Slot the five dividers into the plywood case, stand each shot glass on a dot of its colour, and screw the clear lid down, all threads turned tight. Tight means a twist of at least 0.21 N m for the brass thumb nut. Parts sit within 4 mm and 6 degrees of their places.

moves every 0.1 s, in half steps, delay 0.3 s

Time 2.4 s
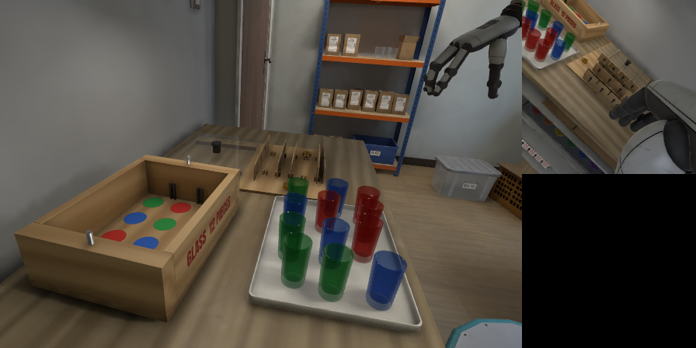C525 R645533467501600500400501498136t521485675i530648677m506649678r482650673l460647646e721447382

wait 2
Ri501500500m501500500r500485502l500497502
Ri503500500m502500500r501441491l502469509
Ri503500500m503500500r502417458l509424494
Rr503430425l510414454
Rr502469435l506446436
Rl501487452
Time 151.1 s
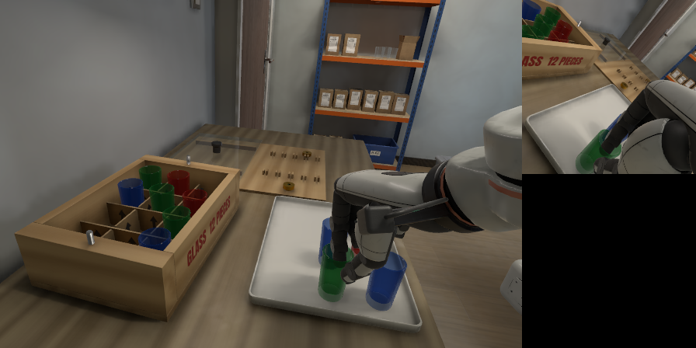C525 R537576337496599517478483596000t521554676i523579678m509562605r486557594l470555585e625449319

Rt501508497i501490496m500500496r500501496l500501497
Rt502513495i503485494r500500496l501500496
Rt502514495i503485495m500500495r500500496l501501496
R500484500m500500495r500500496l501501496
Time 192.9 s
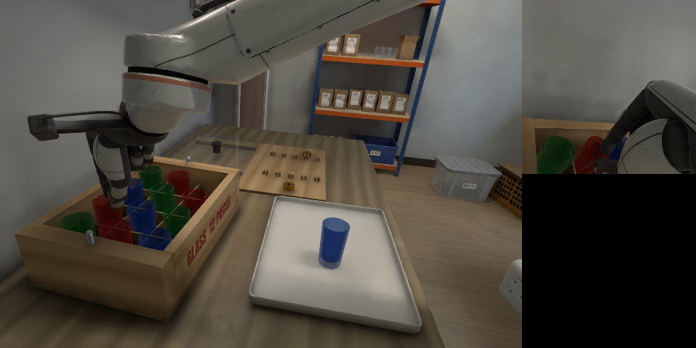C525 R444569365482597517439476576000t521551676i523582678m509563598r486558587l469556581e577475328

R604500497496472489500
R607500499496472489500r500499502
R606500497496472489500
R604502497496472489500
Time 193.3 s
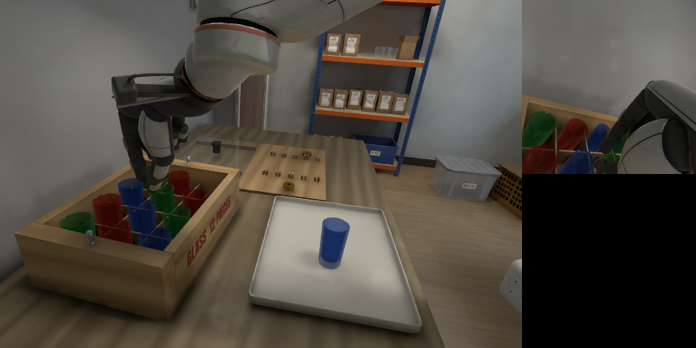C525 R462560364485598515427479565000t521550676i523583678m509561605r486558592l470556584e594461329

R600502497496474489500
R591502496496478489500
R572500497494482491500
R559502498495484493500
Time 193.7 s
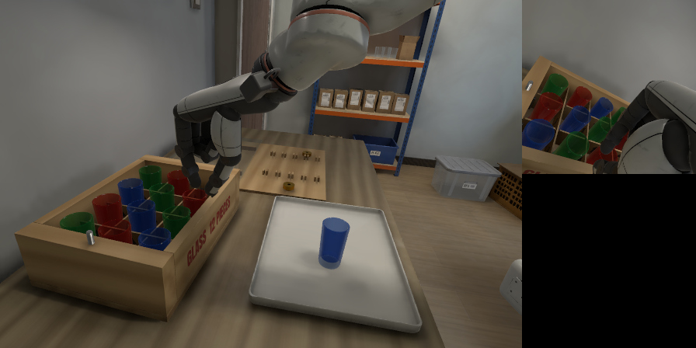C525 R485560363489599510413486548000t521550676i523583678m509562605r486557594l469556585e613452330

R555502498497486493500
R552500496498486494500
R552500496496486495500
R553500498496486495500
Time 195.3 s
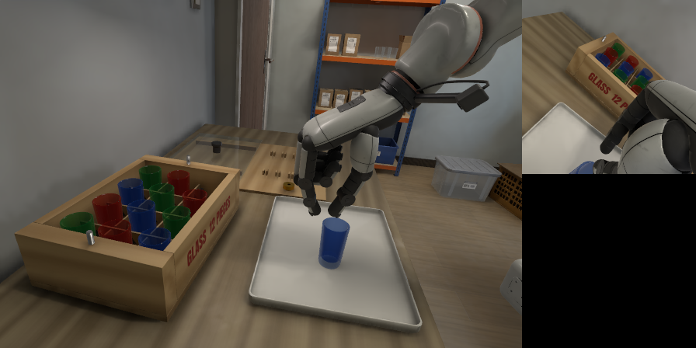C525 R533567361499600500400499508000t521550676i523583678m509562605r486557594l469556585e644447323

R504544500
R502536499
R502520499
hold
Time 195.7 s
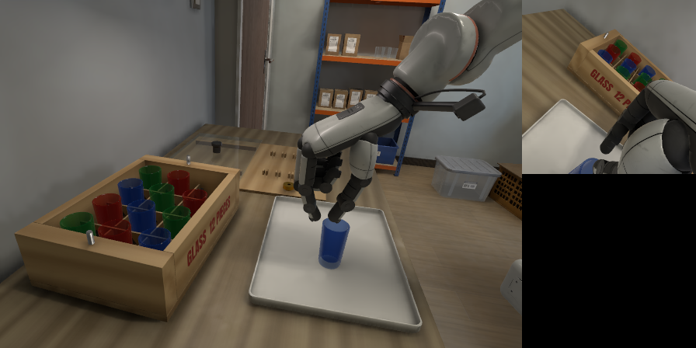C525 R534571361500600500400500508000t521550676i523583678m509562605r486557594l469556585e642447325

R501498502
hold
hold
Rt500501500i500497500
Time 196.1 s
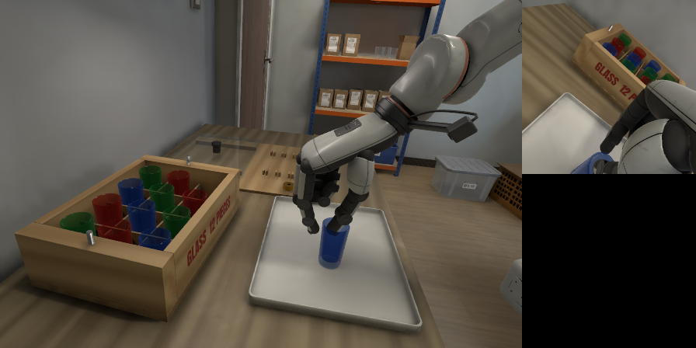C525 R534576361500600500400500508000t521550676i523583678m509562605r486557594l469556585e639447326

Rt500504500i500495500
Ri500495500
Rt500503500i501495500
Rt500503500i501495500
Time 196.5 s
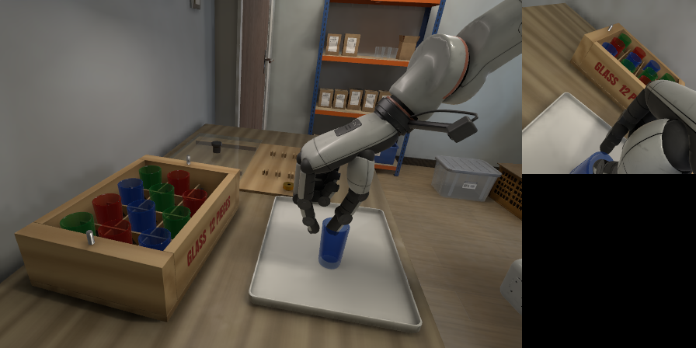C525 R534576361500600500400500508000t521551676i523581678m509562605r486557594l469556585e639447326

Rt500503501
Rt500501500i500497499
Rt500507497i501492496m500500498r500501497l501500498
Rt501512495i502486495m500500495r500500496l501501496
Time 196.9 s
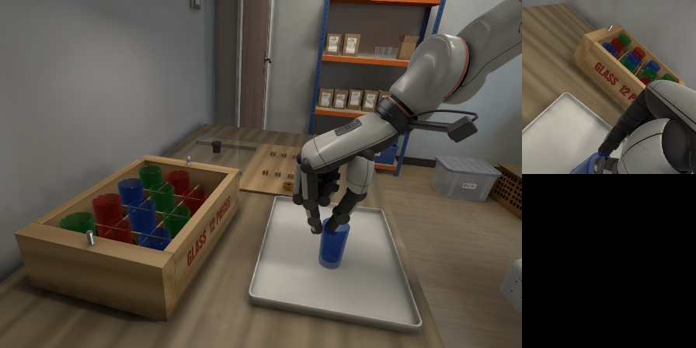C525 R534576361500600500400500508000t522554676i523577679m509562605r486557594l469556585e639447326

Rt501514495i502486495r500500496
R500494500m500500495r500500496l501501496
R499474498t502514495m500500496r500500496l501501497
R499450498m500500496r500500496l500501497
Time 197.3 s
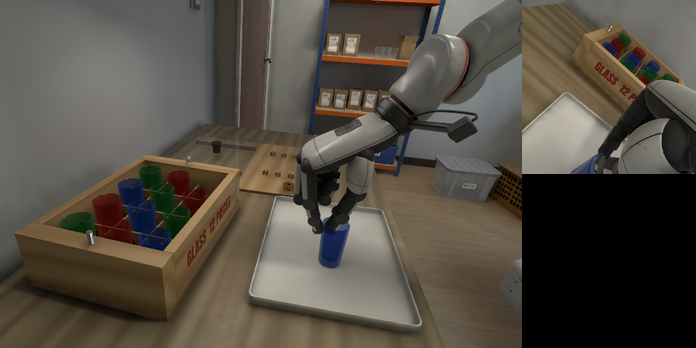C525 R534576361500600500400500508000t521555676i523574678m509562601r486557591l470556582e639447326

R502424499m500500496r499501496l500500497
R501406502499498498500m500500496r499501496l500501497
R488402509499496498500m500500496r500501496l500501497
R472414516499492498500m500501496r500501496l500501497
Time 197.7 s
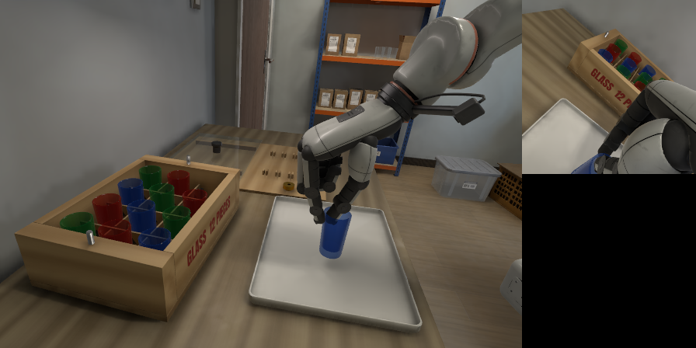C525 R533569361499600500400499508000t521555676i523574678m509562596r486557586l470558578e642447324

R443444529499486498500
R417476541500482496500m500502498r499502498l500501498
R407496548500480496500
R405500548499478498500
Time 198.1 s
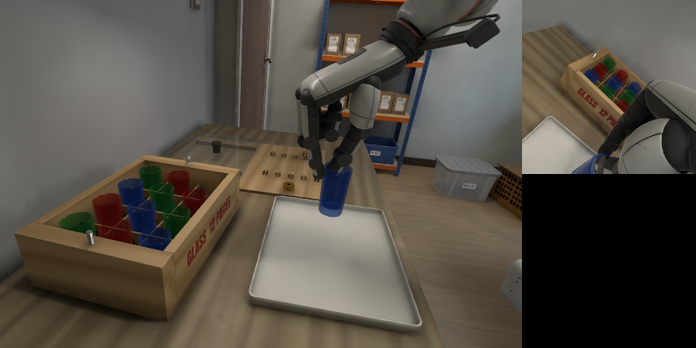C525 R529549363499600500400499503000t521555676i523574678m509562591r486558581l469559574e649448321

R407500548500478500500m500500499r500502499
R409498547501478502500
R409498547501478502500
R409498547500478500500
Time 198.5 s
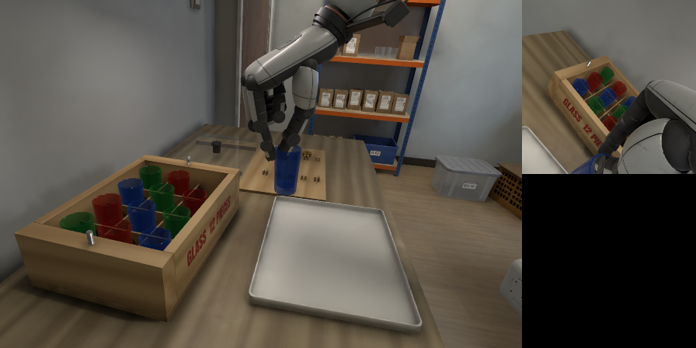C525 R509548373504600501401504487000t521555676i523574678m509564590r486560580l469560573e627449333

R410498544500480500500
R414500543501480502500
R433510533501484502500
R454518525501490502500
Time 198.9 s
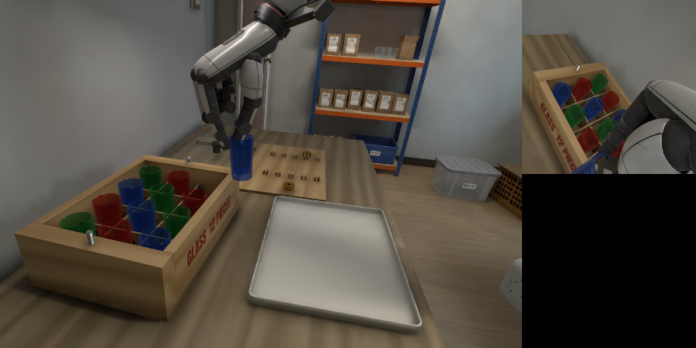C525 R489548384505600501405506470000t521555676i523574678m509564589r486561579l469560572e606458346

R477512511
hold
R502496499
hold
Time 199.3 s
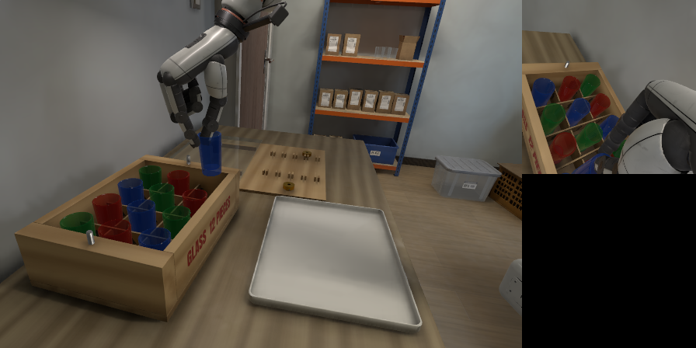C525 R475551391506600502408506460000t521555676i523574678m509564589r486561579l469560572e589471355

R502502499
R504518499498500505500
R506540498497500508500
R504560500498500507500
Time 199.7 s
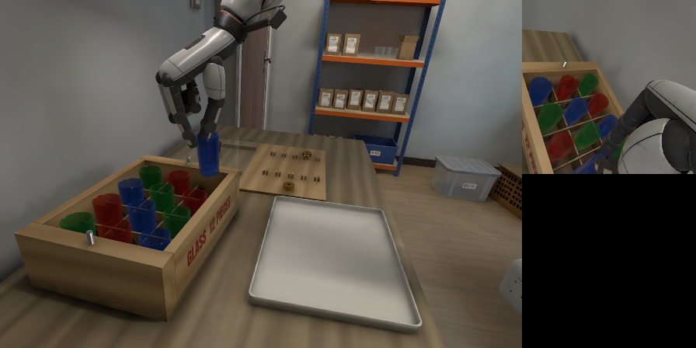C525 R475551391505600502408505461000t521555676i523574678m509564589r486561579l469560572e589472356

R502570499
R501568497
R501558497
R503542497
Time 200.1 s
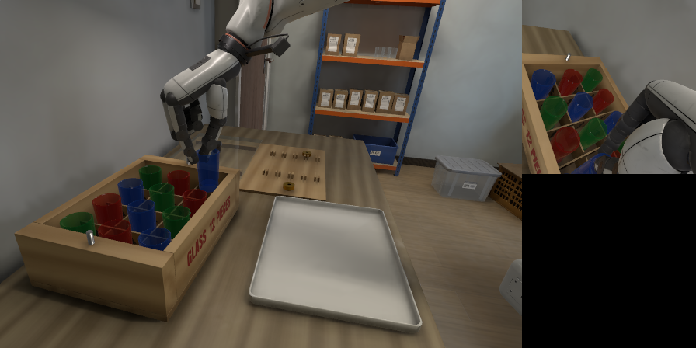C525 R475562391501600501408501460000t521555676i523574678m509564589r486561579l469560572e589472356

R504526499
R502510499
R502502499
hold
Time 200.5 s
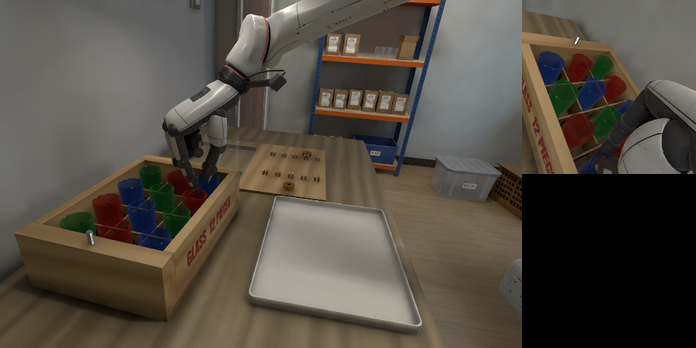C525 R475573391501600500408501460000t521555676i523574678m509564589r486561579l469560572e587475358

hold
R501496497
R503492497
R502496495
R502500495
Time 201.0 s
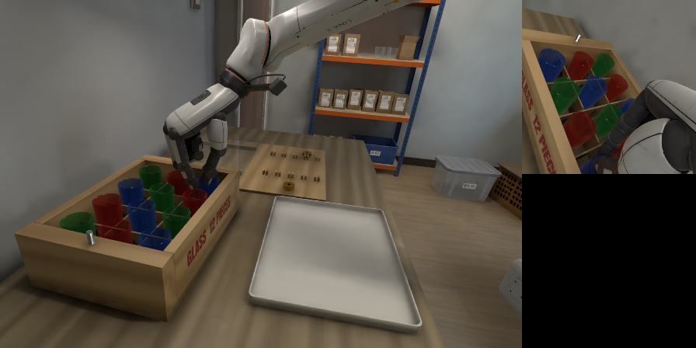C525 R475575391501600501408501460000t521555676i523574678m509564589r486561579l469560572e586475358

R501502497
hold
hold
Rt502511497i501490497
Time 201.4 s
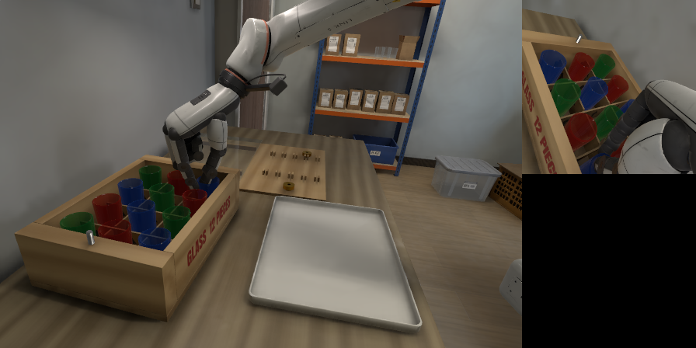C525 R475575390501600501408501460000t521555676i523574678m509564589r486561579l469560572e587475357

Rt501504499i501497499
Rt500499500i500501500
Rt500499500
Rt500498500i500502500
Rt500498500i499502500
Rt500497500i499504500
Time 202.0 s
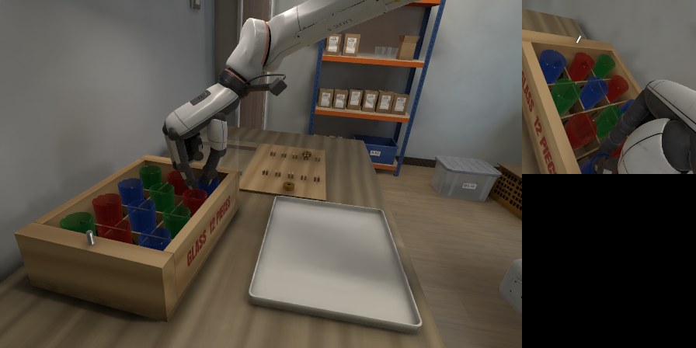C525 R475575390501600501408501460000t521554676i524575678m509564589r486561579l469560572e587475357

Ri499503500
Rt500499500i499505500m500500503r500499502l500500503
Rt500501500m500498510r500497509l501497507
R502494499t500501500m500499507r500498506l502495507
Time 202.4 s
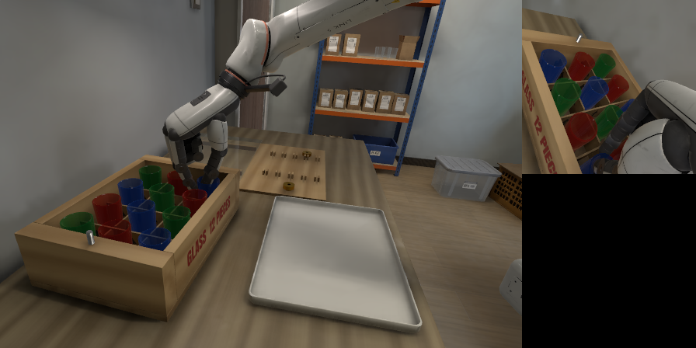C525 R475575390501600501408501460000t521551676i523578678m509564589r486561579l469560572e587475357

R502476499m499499510r500496506l501497507
R502456499m499500508r500497505l500500504
R504434499l500501504
R504424499m500500503r500500503
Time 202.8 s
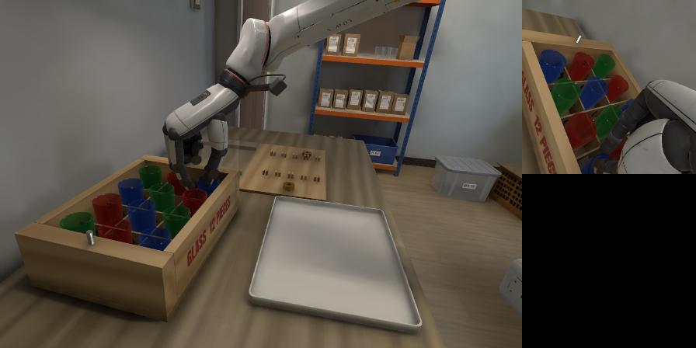C525 R475574390501600501408501460000t521551676i522582678m509562597r486558586l470556579e587475357

R502434499r500501502l501499502
R501454497r500501502
R501478497r500501502
hold
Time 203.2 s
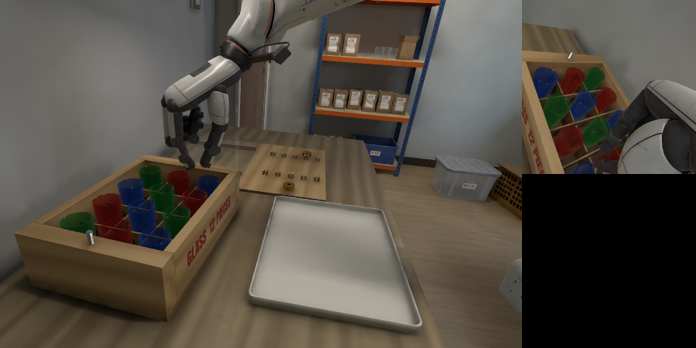C525 R475560390500600501408501461000t521551676i522582678m509562605r486556591l469556584e589471356

hold
hold
hold
hold
